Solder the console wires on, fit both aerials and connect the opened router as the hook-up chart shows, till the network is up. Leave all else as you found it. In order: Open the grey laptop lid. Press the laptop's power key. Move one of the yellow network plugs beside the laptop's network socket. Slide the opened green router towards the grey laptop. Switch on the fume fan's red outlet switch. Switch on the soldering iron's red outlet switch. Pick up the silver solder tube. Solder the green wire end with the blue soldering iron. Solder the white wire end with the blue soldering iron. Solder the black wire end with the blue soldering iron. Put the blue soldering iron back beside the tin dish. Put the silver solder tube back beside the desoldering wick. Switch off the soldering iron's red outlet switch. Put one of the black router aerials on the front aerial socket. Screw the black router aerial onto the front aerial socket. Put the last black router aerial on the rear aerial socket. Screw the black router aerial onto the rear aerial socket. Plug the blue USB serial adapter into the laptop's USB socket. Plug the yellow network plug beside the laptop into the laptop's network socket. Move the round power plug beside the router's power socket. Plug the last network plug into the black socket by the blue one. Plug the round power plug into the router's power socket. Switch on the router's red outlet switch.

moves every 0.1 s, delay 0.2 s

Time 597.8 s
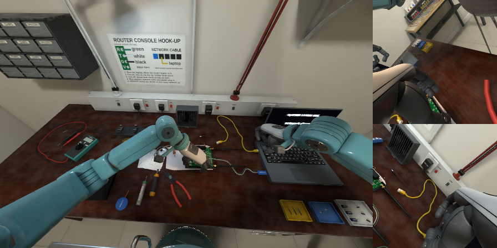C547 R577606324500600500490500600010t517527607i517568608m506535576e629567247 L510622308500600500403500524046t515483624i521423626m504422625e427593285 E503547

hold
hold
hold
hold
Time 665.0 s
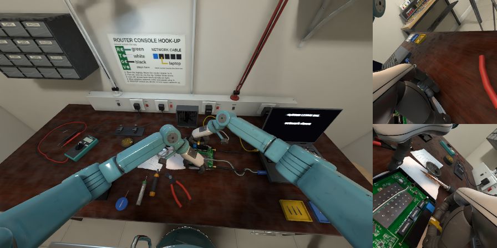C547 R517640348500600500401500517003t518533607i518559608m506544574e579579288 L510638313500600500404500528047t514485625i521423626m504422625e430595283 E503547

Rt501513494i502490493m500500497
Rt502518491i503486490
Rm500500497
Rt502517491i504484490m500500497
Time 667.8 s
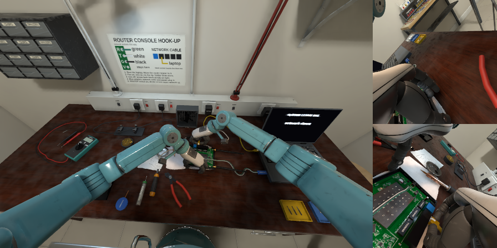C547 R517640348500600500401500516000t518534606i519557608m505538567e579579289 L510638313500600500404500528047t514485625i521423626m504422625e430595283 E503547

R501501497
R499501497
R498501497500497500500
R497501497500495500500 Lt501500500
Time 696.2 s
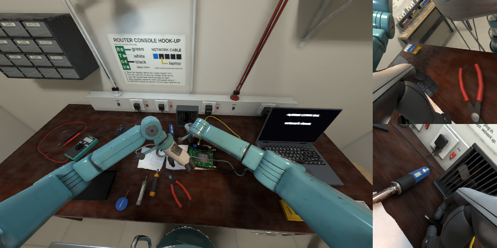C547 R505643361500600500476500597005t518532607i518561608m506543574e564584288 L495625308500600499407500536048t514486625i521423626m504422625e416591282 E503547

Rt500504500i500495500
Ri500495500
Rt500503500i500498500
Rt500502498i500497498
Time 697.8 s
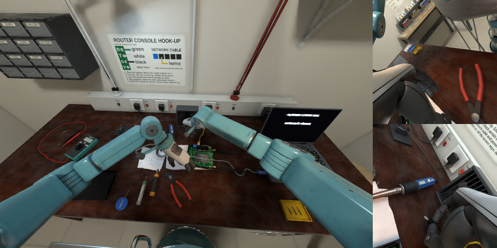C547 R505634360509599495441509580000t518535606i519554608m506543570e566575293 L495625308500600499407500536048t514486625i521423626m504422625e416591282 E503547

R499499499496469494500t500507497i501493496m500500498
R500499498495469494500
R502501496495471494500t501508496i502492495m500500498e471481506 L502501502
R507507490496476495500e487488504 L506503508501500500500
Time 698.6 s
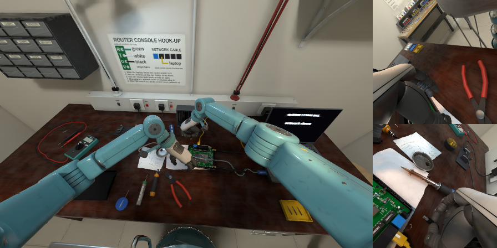C547 R509636356526596498405526517000t518536606i522553608m506544566e557567297 L498626312500600500407500536048t514486625i521423626m504422625e420591284 E503547

Rt502511494m500501498
L500500500
hold
Ri502488492
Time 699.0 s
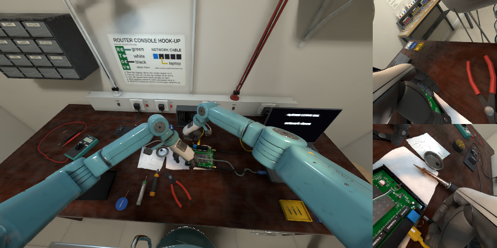C547 R511639353526596498405526516000t517536606i519553609m506545564e560569297 L499627314500600500407500536048t514486625i521423626m504422625e421591285 E503547

Rm499496500
hold
Rt502512494
Rm500498500
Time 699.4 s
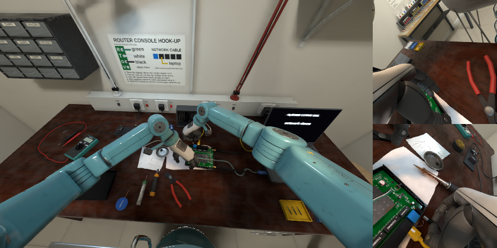C547 R511639353526596498405526516000t517536606i519553608m506543564e560569297 L499627314500600500407500536048t514486625i521423626m504422625e421591285 E503547

hold
hold
hold
hold
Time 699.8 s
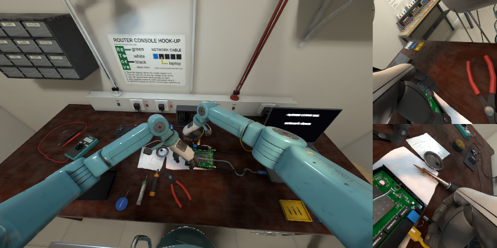C547 R511639353526596498405526516000t517536606i519553608m505540564e560569297 L499627314500600500407500536048t514486625i521423626m504422625e421591285 E503547

hold
hold
hold
hold
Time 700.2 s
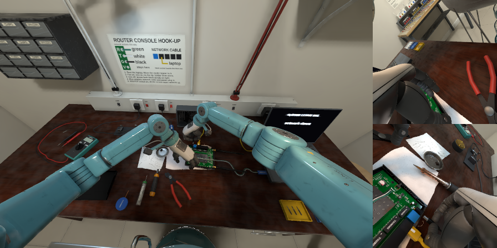C547 R511639353526596498405526516000t517536606i519553608m505540564e560569297 L499627314500600500407500536048t514486625i521423626m504422625e421591285 E503547

hold
hold
hold
hold
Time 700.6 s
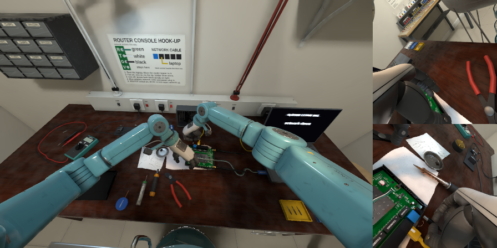C547 R511639353526596498405526516000t517536606i519553608m505540564e560569297 L499627314500600500407500536048t514486625i521423626m504422625e421591285 E503547

hold
hold
hold
hold
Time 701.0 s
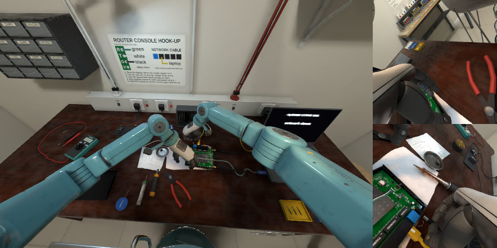C547 R511639353526596498405526516000t517536606i519553608m505540564e560569297 L499627314500600500407500536048t514486625i521423626m504422625e421591285 E503547

hold
hold
hold
hold
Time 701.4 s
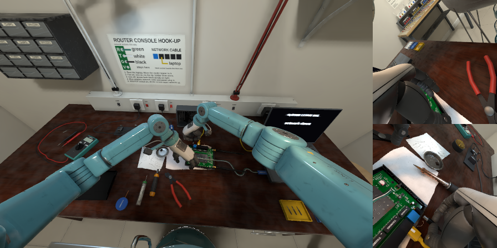C547 R511639353526596498405526516000t517536606i519553608m505540564e560569297 L499627314500600500407500536048t514486625i521423626m504422625e421591285 E503547

hold
hold
hold
hold
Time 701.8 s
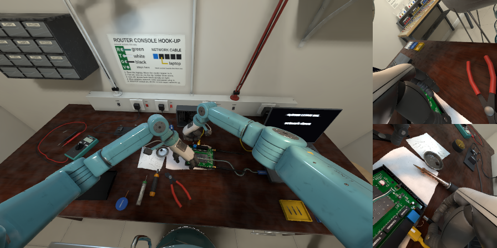C547 R511639353526596498405526516000t517536606i519553608m505540564e560569297 L499627314500600500407500536048t514486625i521423626m504422625e421591285 E503547

hold
hold
hold
hold
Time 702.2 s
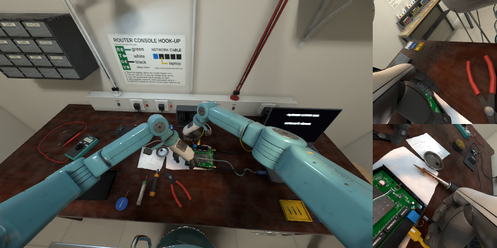C547 R511639353526596498405526516000t517536606i519553608m505540564e560569297 L499627314500600500407500536048t514486625i521423626m504422625e421591285 E503547

hold
hold
hold
hold
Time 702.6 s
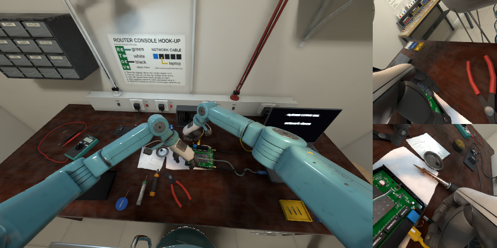C547 R511639353526596498405526516000t517536606i519553608m505540564e560569297 L499627314500600500407500536048t514486625i521423626m504422625e421591285 E503547

hold
hold
hold
hold
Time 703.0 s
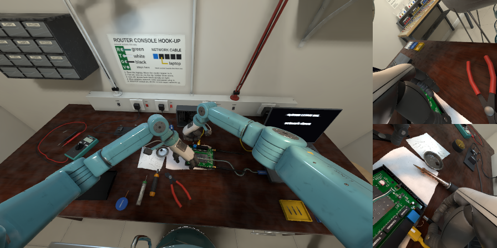C547 R511639353526596498405526516000t517536606i519553608m505540564e560569297 L499627314500600500407500536048t514486625i521423626m504422625e421591285 E503547

hold
hold
hold
L507503498
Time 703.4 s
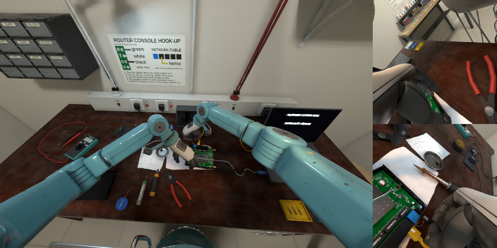C547 R511639353526596498405526516000t517536606i519553608m505540564e560569297 L499627314500600500407500536048t514486625i521423626m504422625e421591285 E503547

L514507495
R500501500499501500500 L520512493
R499502499499502499500 L522515493
R498502498499503499500 L516518495
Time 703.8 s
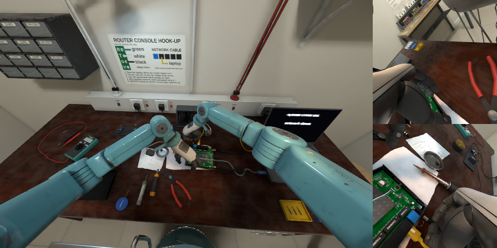C547 R511639353526596498405526516000t517536606i519553608m505540564e559569297 L503629313500600500407500535048t514486625i521423626m504422625e425592285 E503547

R499502498499503500500 L508519498
R499502499 L503516501
L502510503
R500500499 L501504505
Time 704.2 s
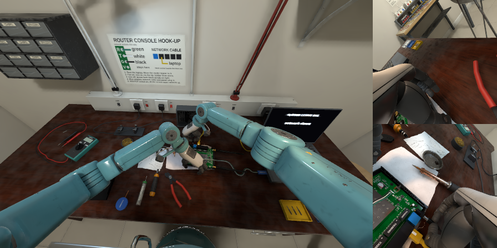C547 R510640353527596495406527519000t517536606i519553608m505540564e559569296 L509637311500600500407500536048t514486625i521423626m504422625e429595283 E503547

R500500498 L500501505
R500500498 L500501504
R500500498
R500500498
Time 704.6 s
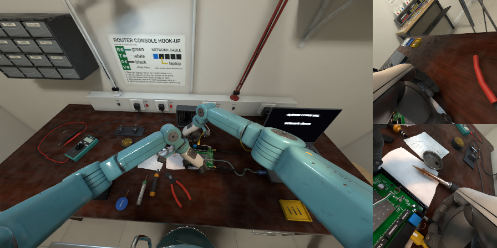C547 R510640352527596495406527519000t517536606i519553608m505540564e560569296 L509638313500600500407500535048t515486625i521423626m504422625e430594284 E503547

R499500497
R499500497
R500500496 Lt498500500
R500500496
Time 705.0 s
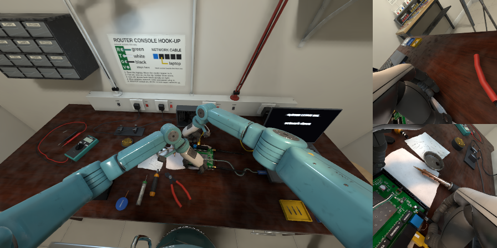C547 R510640351527596495406527519000t517536606i519553609m505540564e561570296 L509638313500600500406500535048t515486625i521423626m504422625e430594284 E503547

R499501496 Lt497500500
R498501495 Lt496500500
R498501495
R498500495 Lt495500500
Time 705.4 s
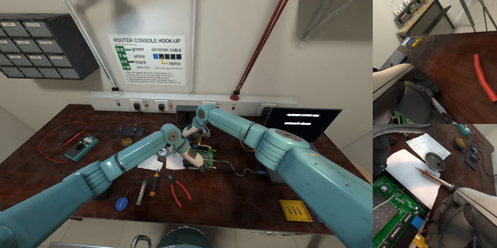C547 R510640350527596495406527519000t517536606i519553609m505540564e562570296 L509638313500600500406500535048t516485625i521423626m504422625e430594284 E503547

R498500494 Lt494500500
R498500494
R499500494 Lt492501499
R499500494
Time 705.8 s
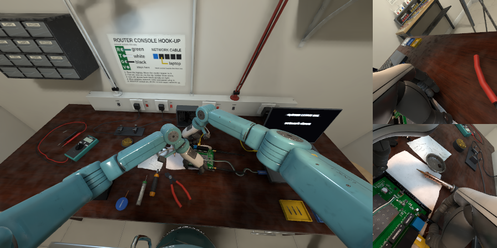C547 R510640349527596495406527519000t516537606i519553609m505540564e564570296 L509638313500600500406500535047t516485626i521423626m504422625e430594284 E503547

R499501494 Lt491501499
R498501493
R497502493
R497502494
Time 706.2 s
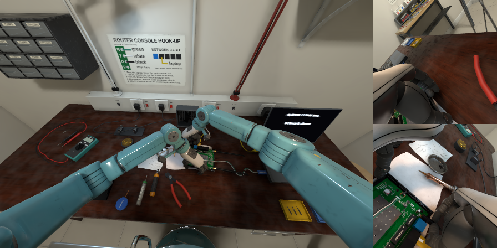C547 R510640348527596495406527520000t516537606i519553609m505540564e566571295 L509638312499600500406500535047t516485625i521423626m504422625e430594284 E503547

R497501495
hold
hold
hold
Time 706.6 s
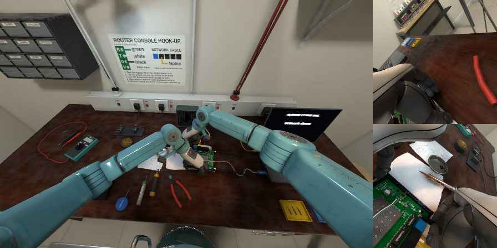C547 R510640347527596495406527520000t515537606i519553609m505540564e566571295 L509638312499600500406500535047t517484625i521423626m504422625e430595284 E503547

hold
hold
hold
hold
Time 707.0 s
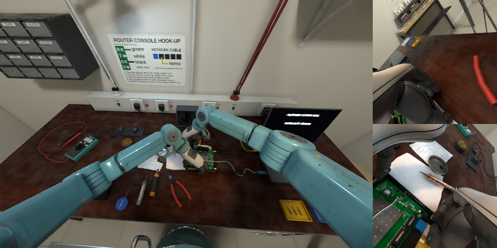C547 R510640347527596495406527520000t515537606i519553609m505540564e566571295 L509638312499600500406500535047t517484625i521423626m504422625e430595284 E503547

hold
hold
hold
hold
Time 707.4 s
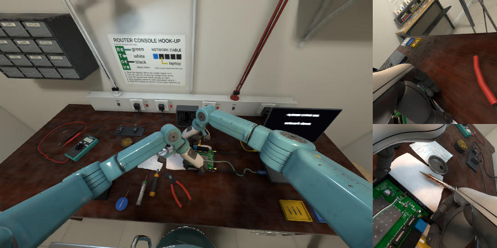C547 R510640347527596495406527520000t515537606i519553609m505540564e566571295 L509638312499600500406500535047t517484625i521423626m504422625e430595284 E503547

hold
hold
hold
hold
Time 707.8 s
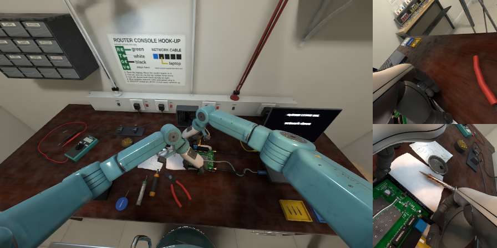C547 R510640347527596495406527520000t515537606i519553609m505540564e566571295 L509638312499600500406500535047t517484625i521423626m504422625e430595284 E503547

hold
hold
hold
hold
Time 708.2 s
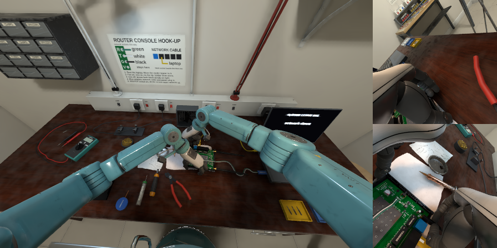C547 R510640347527596495406527520000t515537606i519553609m505540564e566571295 L509638312499600500406500535047t517484625i521423626m504422625e430595284 E503547

hold
hold
hold
hold
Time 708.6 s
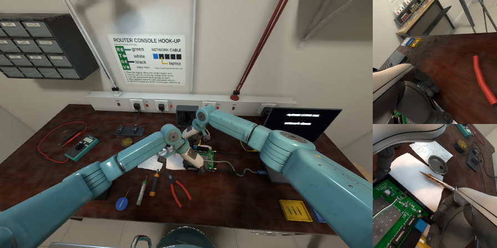C547 R510640347527596495406527520000t515537606i519553609m505540564e566571295 L509638312499600500406500535047t517484625i521423626m504422625e430595284 E503547

hold
hold
hold
hold
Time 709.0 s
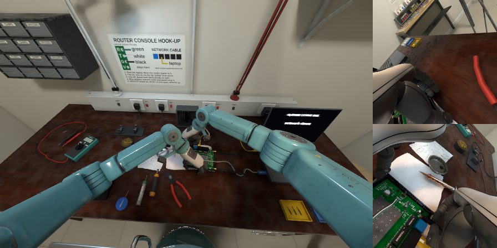C547 R510640347527596495406527520000t515537606i519553609m505540564e566571295 L509638312499600500406500535047t517484625i521423626m504422625e430595284 E503547

hold
hold
hold
hold
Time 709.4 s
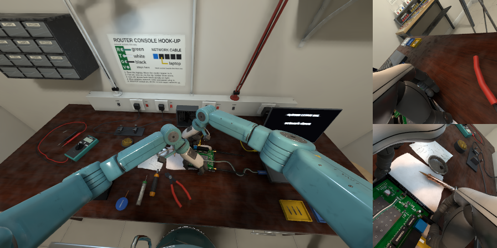C547 R510640347527596495406527520000t515537606i519553609m505540564e566571295 L509638312499600500406500535047t517484625i521423626m504422625e430595284 E503547

hold
hold
hold
hold
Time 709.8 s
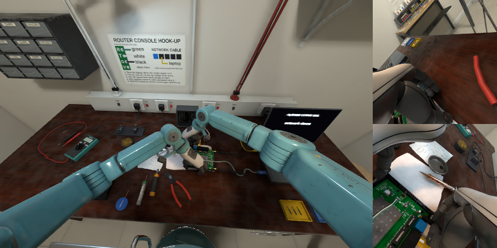C547 R510640347527596495406527520000t515537606i519553609m505540564e566571295 L509638312499600500406500535047t517484625i521423626m504422625e430595284 E503547

hold
hold
hold
hold
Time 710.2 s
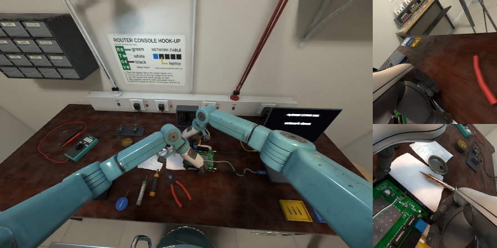C547 R510640347527596495406527520000t515537606i519553609m505540564e566571295 L509638312499600500406500535047t517484625i521423626m504422625e430595284 E503547

R498501499
R499501502
R499501504
R500500505 Lt497502500
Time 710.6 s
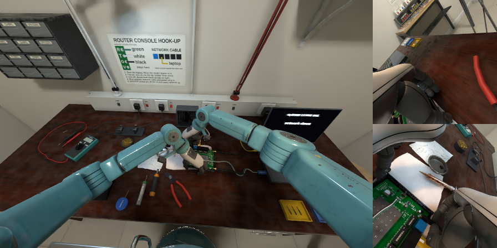C547 R510640347527596495406527519000t515537606i519553609m505540564e565571296 L509638312499600500406499535047t517484625i521423626m504422625e430594284 E503547

R500500504
R499500502500500500500 Lt499502500
Lt499502500
Lt499502500
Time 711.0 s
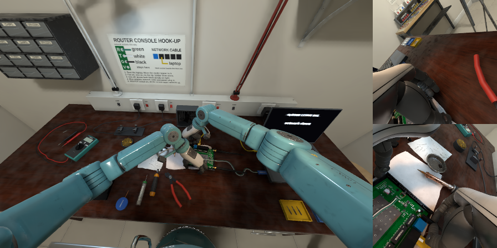C547 R510640349527596495406527519000t517536606i519553609m505540564e563570296 L509638313500600500406500535047t515485625i521423626m504422625e430594284 E503547

R500500500
hold
hold
hold
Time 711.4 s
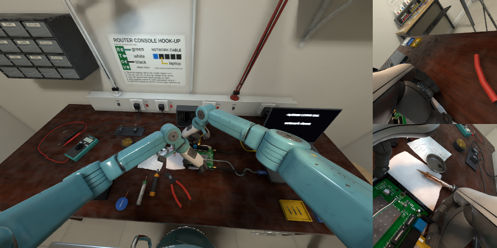C547 R510640349527596495406527519000t517536606i519553609m505540564e563570296 L509638313500600500406500535048t516485625i521423626m504422625e430594284 E503547

Lt498501500
Lt497501500
hold
hold
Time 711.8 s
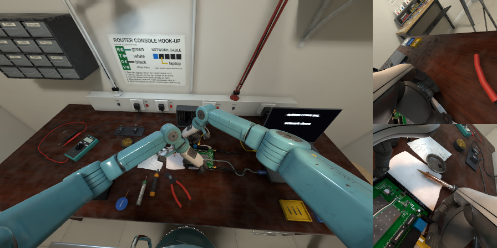C547 R510640349527596495406527519000t517536606i519553609m505540564e563570296 L509638313500600500406500535048t516485625i521423626m504422625e430594284 E503547

Lt497501500
hold
Rt502510495i501490493 Lt496501500
Rt501504498i501495497
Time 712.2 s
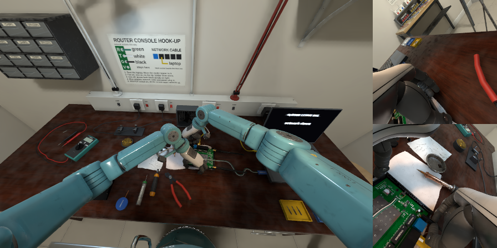C547 R510640349527596495406527519000t517536606i519553609m505540564e563570296 L509638313500600500406500535048t515485625i521423626m504422625e430594284 E503547

Rt500499500i499500500
Ri498501500
Rt500498500i499502500
Rt500498500i499503500 Lt497501500
